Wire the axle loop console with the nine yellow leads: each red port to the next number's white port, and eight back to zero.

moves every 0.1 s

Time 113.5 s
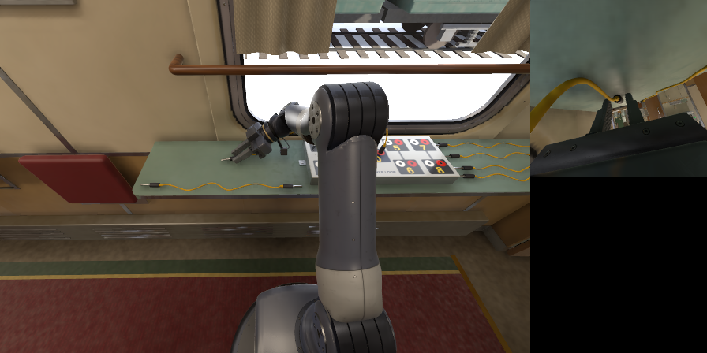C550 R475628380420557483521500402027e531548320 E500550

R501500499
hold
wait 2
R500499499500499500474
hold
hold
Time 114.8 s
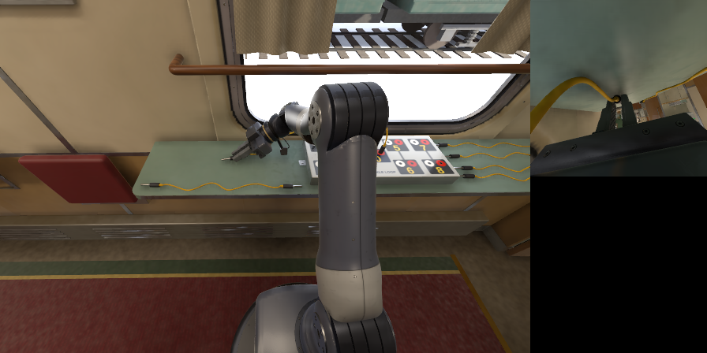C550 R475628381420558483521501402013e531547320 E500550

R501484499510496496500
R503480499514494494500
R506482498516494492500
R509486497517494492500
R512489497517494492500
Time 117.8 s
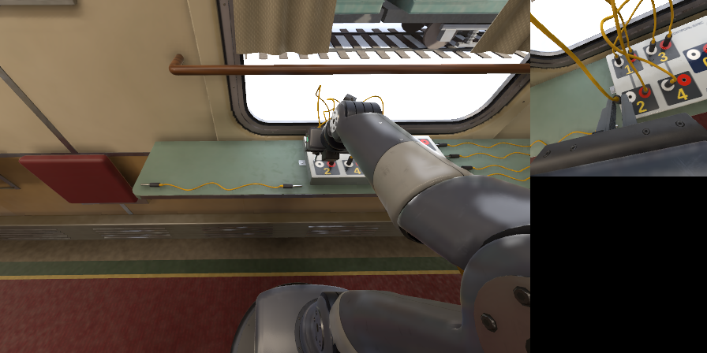C550 R540604364498582557600503499013e539526251 E500550

R512503507
hold
R501499500
hold
R500500500
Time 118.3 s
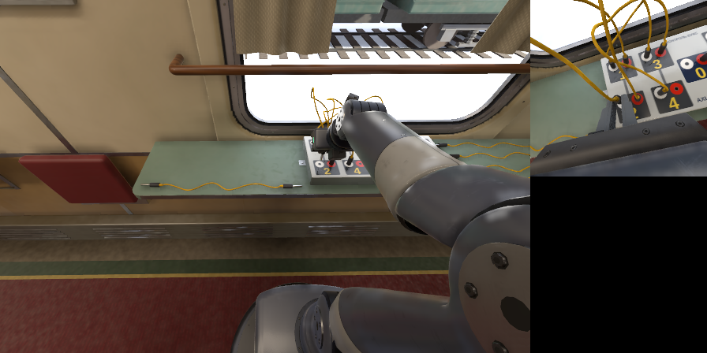C550 R543605365500582557600500501013e539526253 E500550

R500503500
R500507500499501501500
R500510499
R501512499
R501510500
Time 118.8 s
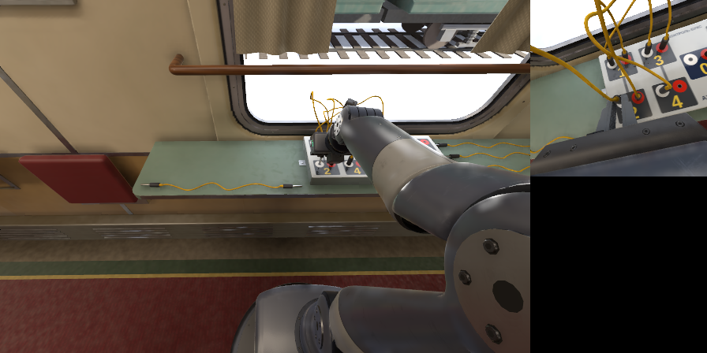C550 R543609365499582557600500500013e539526255 E500550

R500507500
R500503500
hold
hold
R500504500
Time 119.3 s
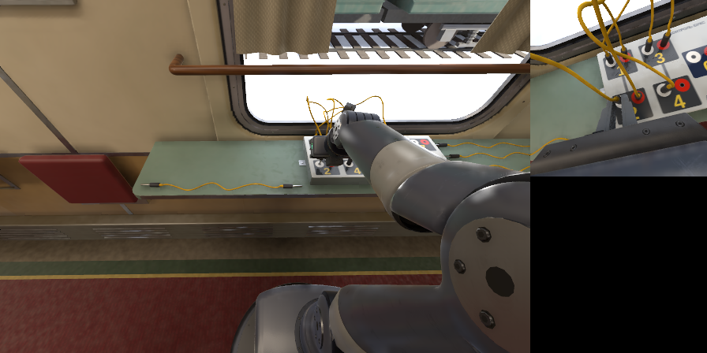C550 R543611365499582557600500500013e539526256 E500550

R500510500
R500517500
R500522500
R500521499
R500522499
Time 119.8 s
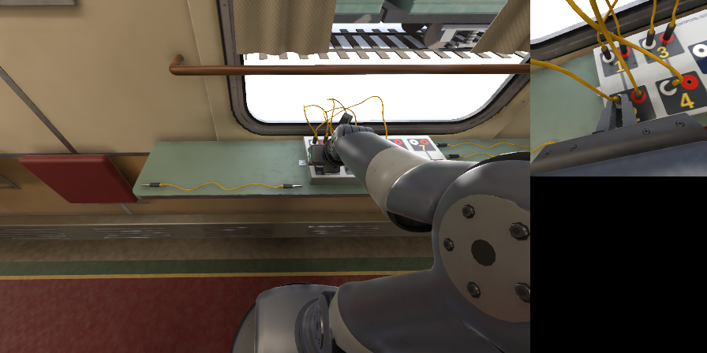C550 R543617366500581559600500500013e539525260 E500550

R500515499
R500513499
R500505499
R500497499
R500495499
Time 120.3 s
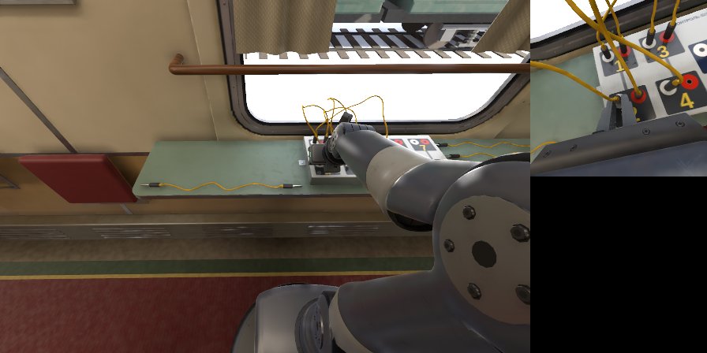C550 R543617365500582557600500500013e539525259 E500550

hold
hold
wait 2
R500495499500500500510
R500495499500500500508
hold
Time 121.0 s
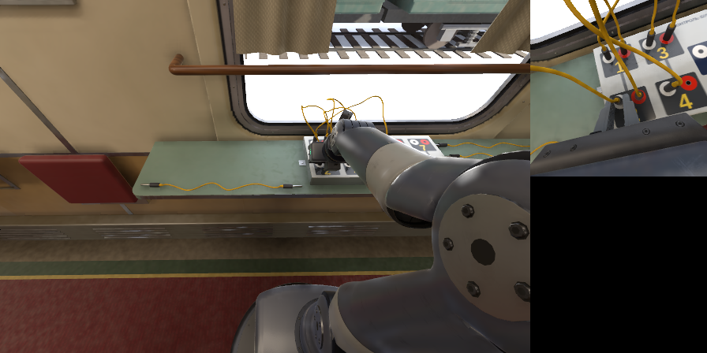C550 R543616366500583556600500500021e539525259 E500550

hold
R501500499
R501496495499499499500
R501490491498497498500
R500480485495495495500
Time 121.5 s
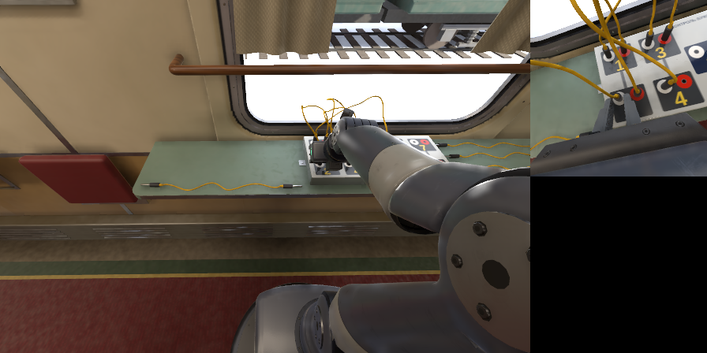C550 R543614363500583555600499502020e539526256 E500550

R500472480492493493506
R500469476491491491500
R499472477490490490500
R495480481489490490500
R491488487489489490500
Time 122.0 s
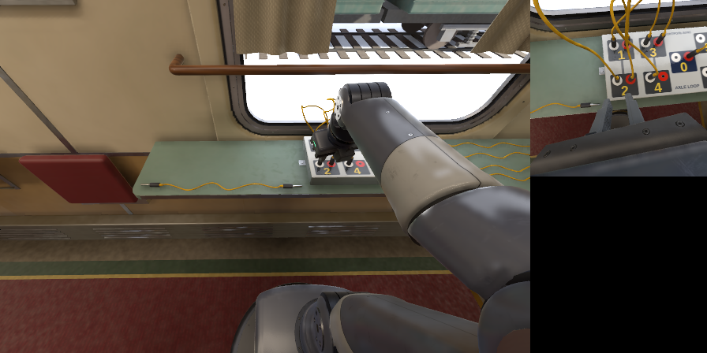C550 R543600353506590543597486518026e539527246 E500550

R488495494489489489500
R486500499488489489500
R485502500488489489500
R485502500489488489500
R485502500489488489500
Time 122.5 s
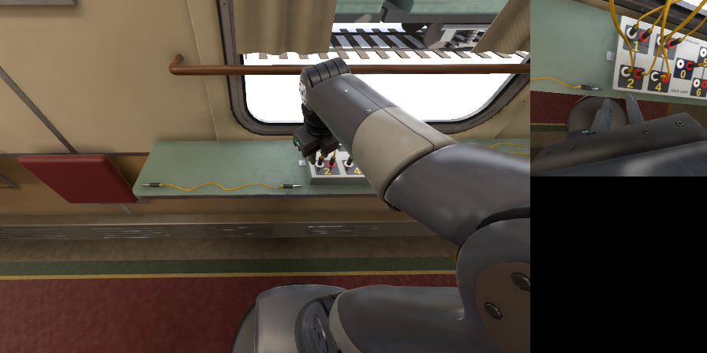C550 R535599351519595524585472544026e540526255 E500550

R486502500488489489500
R486502500489489489500
R485502500489489489500
R485501500489489489500
R486502500489488489500
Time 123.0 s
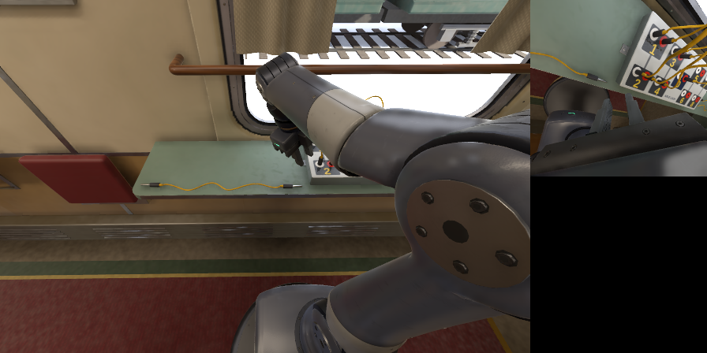C550 R526599351536593509567467567026e536526269 E500550

R486503500489488489500
R486504500489489489500
R485508500488489489500
R485511499488489489500
R485512500489489489500
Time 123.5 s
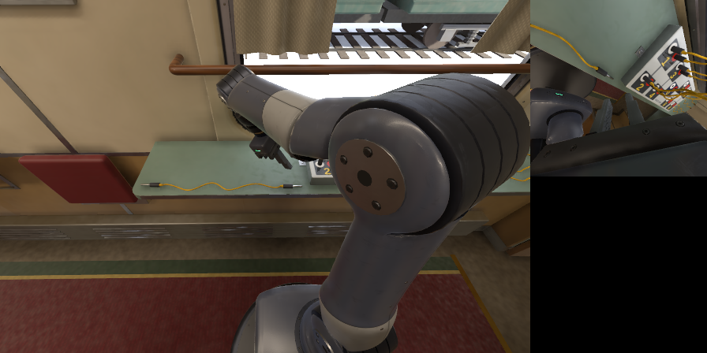C550 R518603351554584500544472586026e527528281 E500550

R485513499489489489500
R485513500489489489500
R486513500489489489500
R486513499489489489500
R486514499489489489500
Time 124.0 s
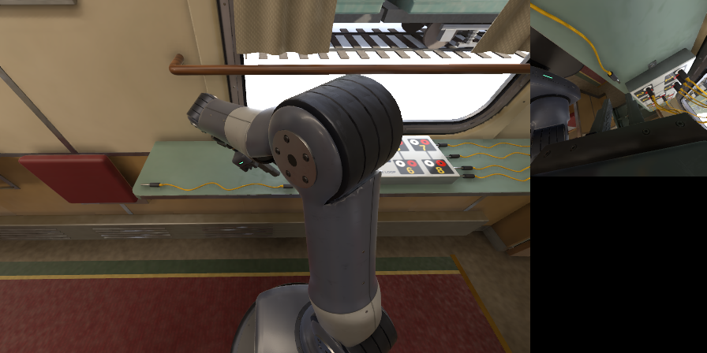C550 R510610351571570496520485597026e515534292 E500550

R486517500489489490500
R488517500490490491500
R492514500492492492500
R495509499495495495500
R499504499498497498500
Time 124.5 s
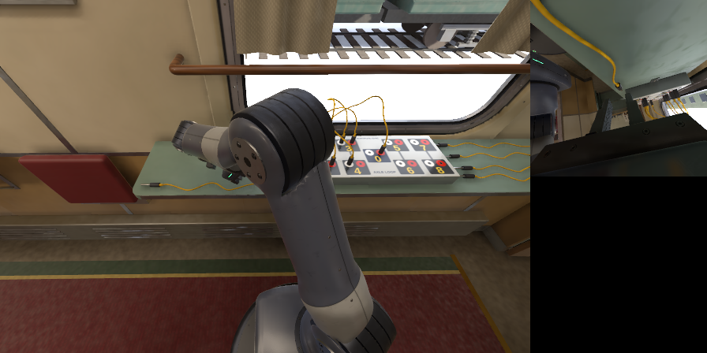C550 R504618351581558498503499600026e505541298 E500550

hold
hold
hold
R508503500
R517506499
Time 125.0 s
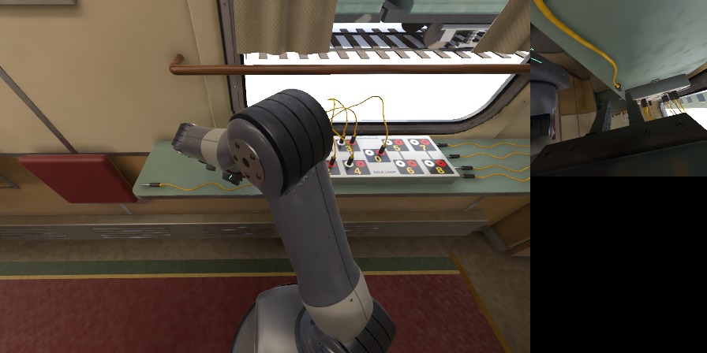C550 R504618351582557499501500600026e505540298 E500550

R527510499
R531513499
R526515499
R519516499
R511512499
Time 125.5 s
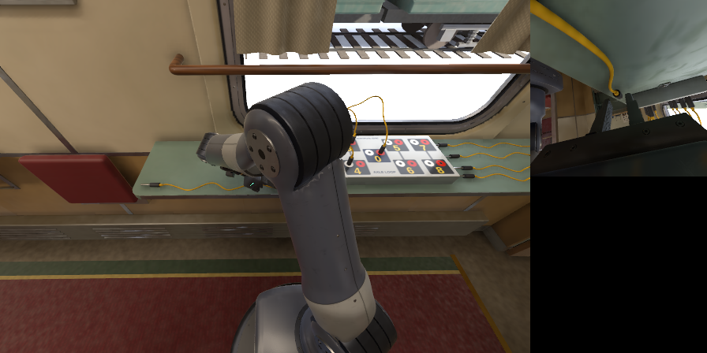C550 R518626350582557499501500600026e510539299 E500550

R504508500
hold
hold
R501501500500500500474
hold
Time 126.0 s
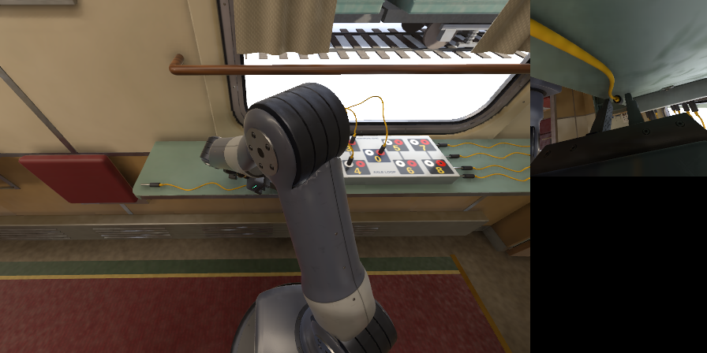C550 R519628351582557499501499600021e509540300 E500550

R501501499499500501500
hold
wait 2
R501500499
R501494499502502502500
R501487500504504504500
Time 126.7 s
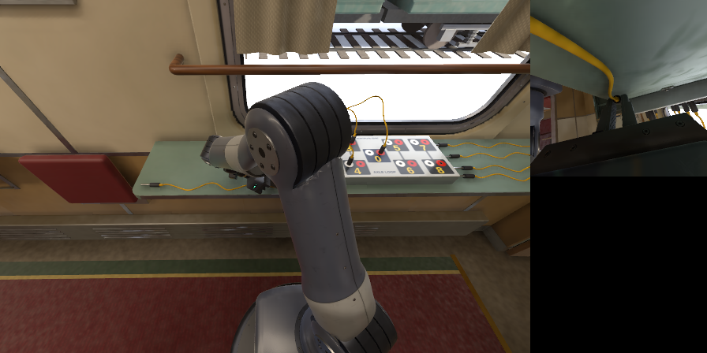C550 R519627351581558499502499600012e510539299 E500550

R501481501507507507500
R502479502509510509500
R502482503511511510500
R502488503511511511500
R503491503511511511500
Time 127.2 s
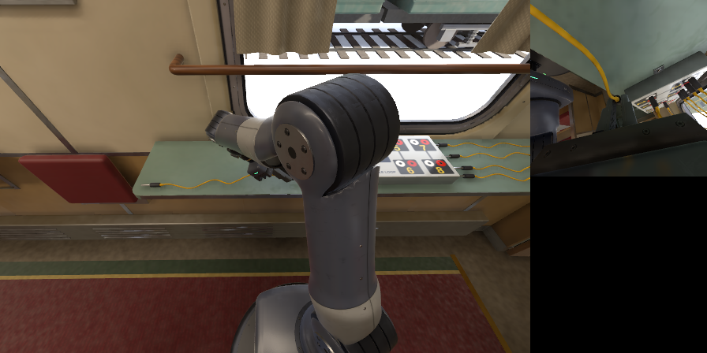C550 R519619352572569497518486597012e518534293 E500550

R503492503511510511500
R504491503511510511500
R504491502511511511500
R504492502511511511500
R504492502511510511500
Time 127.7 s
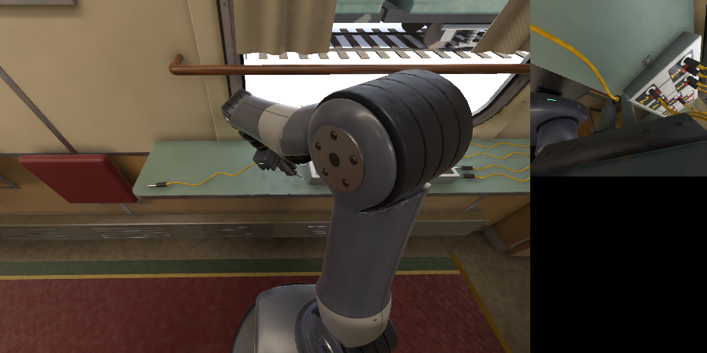C550 R521614354554584500544472585013e526530285 E500550

R504491501511510511500
R504491501511511511500
R505492501510511511500
R505492500511511511500
R505492500511511511500
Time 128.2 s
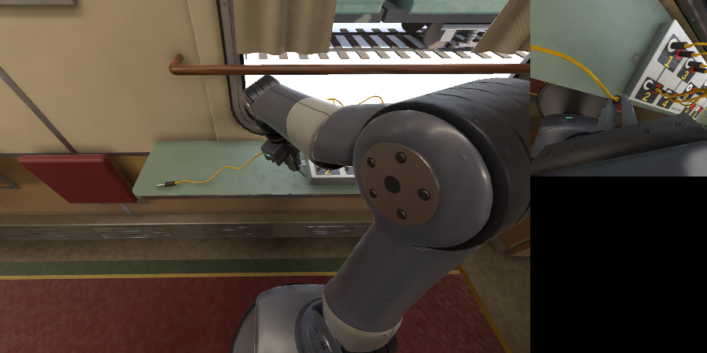C550 R523610354536593510566467568013e533527275 E500550

R505492500511511511500
R505492500511511511500
R505492499511510510500
R506492499511510510500
R506493498511511511500
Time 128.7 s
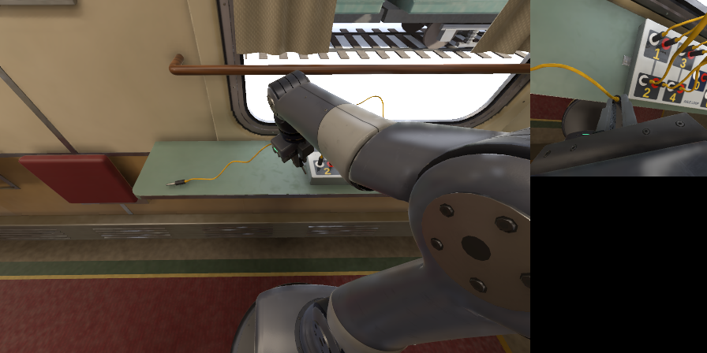C550 R525606354522595522582470549013e538525263 E500550

R506493498511511511500
R505493498511511511500
R505494498510511511500
R507494497510510511500
R514494496511510511500
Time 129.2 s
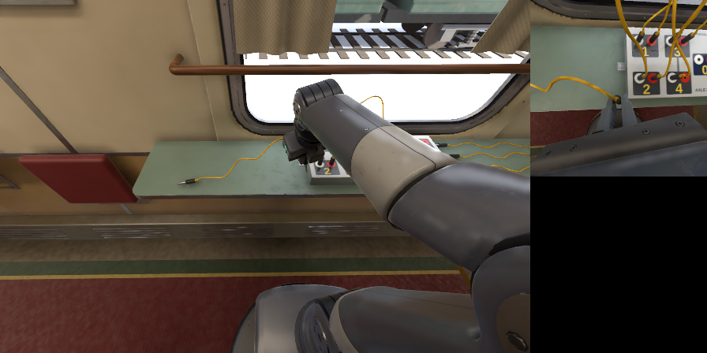C550 R529603353507592539596482523013e542526250 E500550

R524494494511511511500
R536496493510510510500
R545497493509509508500
R550500497506507506500
R552503501504504504500
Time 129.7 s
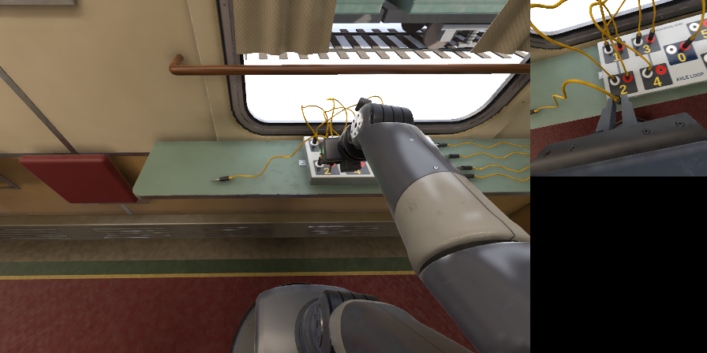C550 R548601350500584554600497505013e535528238 E500550

R551505507503503502500
R547506512502502501500
R541507523
R532508532500501500500
R521507530
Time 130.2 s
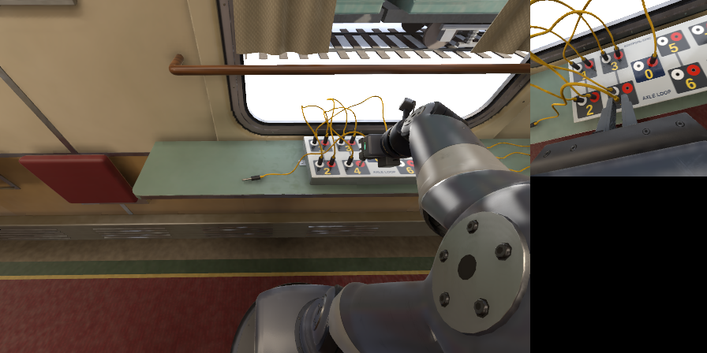C550 R571604359499582557600500502013e536526256 E500550

R513505522
R506502511
hold
R500499500
hold
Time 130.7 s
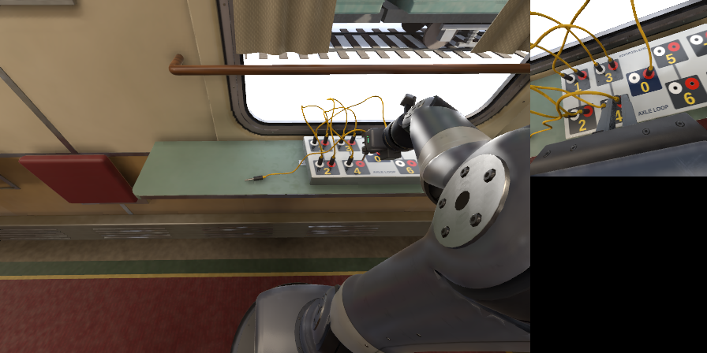C550 R575606365499582557600500501013e540525262 E500550

R500500500
R500503500
R499507500
R499510500500501501500
R500511500
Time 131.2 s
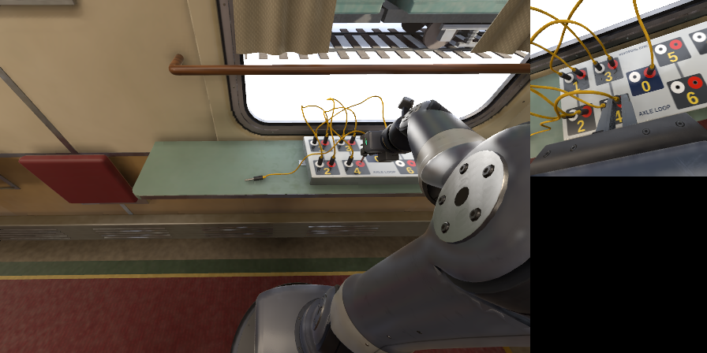C550 R575608365499582557600500501013e540525263 E500550

R500509500
R500506500
hold
hold
R500500499
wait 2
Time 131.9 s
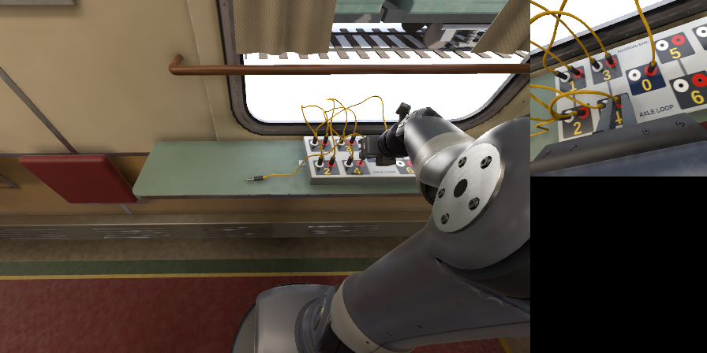C550 R575611366499582557600501500013e541525264 E500550

R500503500
R500507500
R500511500
R500515499
R500518499
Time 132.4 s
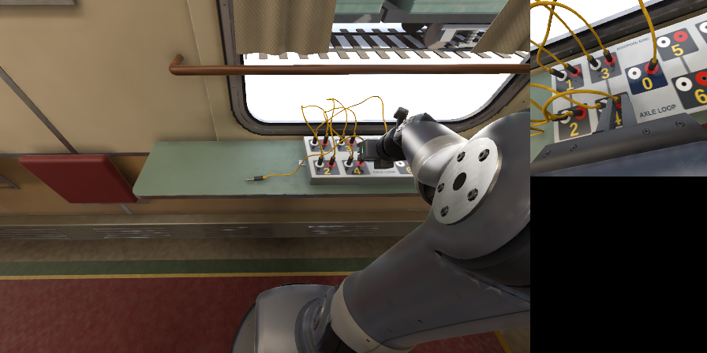C550 R575615366499582558600500500013e542526266 E500550

R499519499
R499521500
R499518500
hold
R499513499
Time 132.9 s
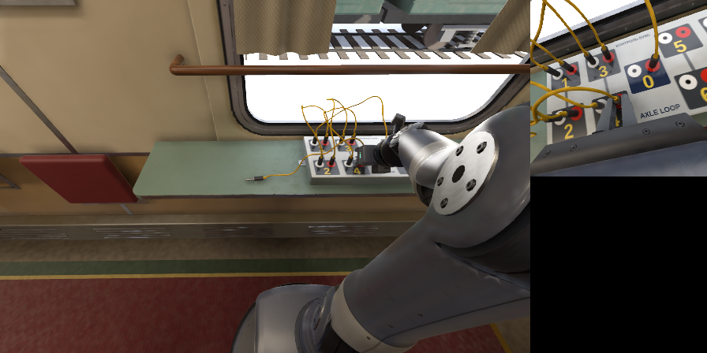C550 R575618366500580559600500500013e542526268 E500550

R499505499
R499497499
R499495499
hold
hold
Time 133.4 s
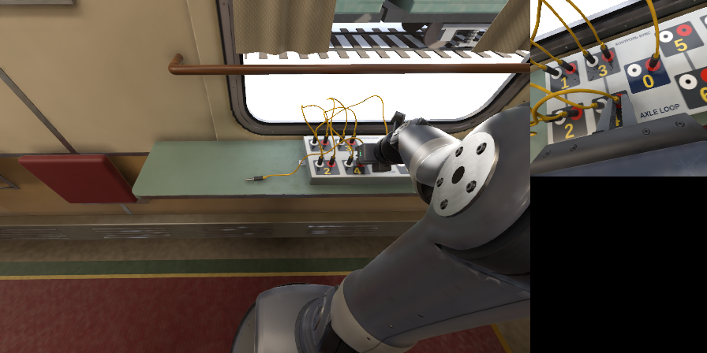C550 R575617365500583556600500500013e542526267 E500550

R500495499501500500510
R500495499501500500508
hold
hold
R500500500500500501500
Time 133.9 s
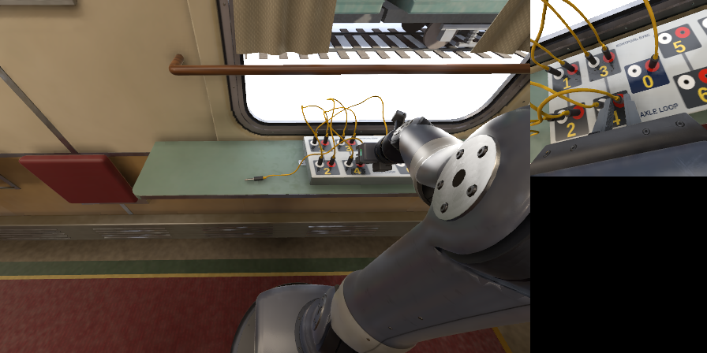C550 R575616365500582557600500500021e542526267 E500550

R500497497499501501500
R500492492498501501500
R496482483497502502500
R491475475498502502505
R483473471499501501500
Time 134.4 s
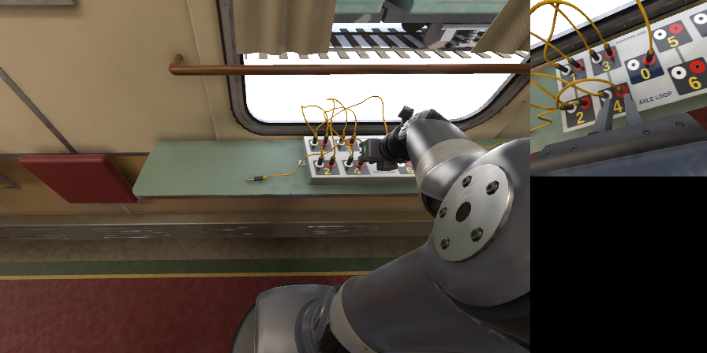C550 R573609358499584554600503497026e537525258 E500550

R474476471499501501500
R463483478497502502500
R455492487495504504500
R450497494494505506500
R448499497494505506500
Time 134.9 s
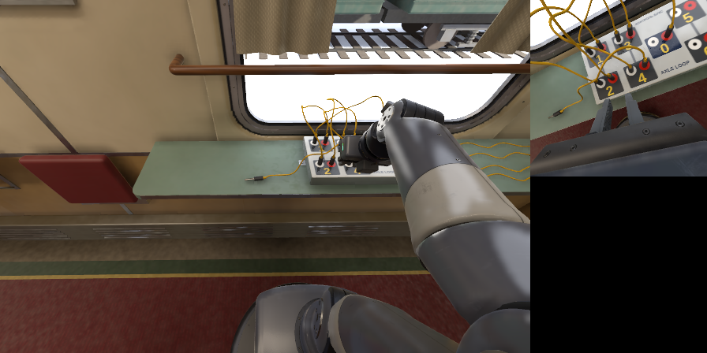C550 R552601349498587549599508491026e534528241 E500550

R448500499493505506500
R450500500493506507500
R461501501492507509500
R472501502490508510500
R480501504489510511500
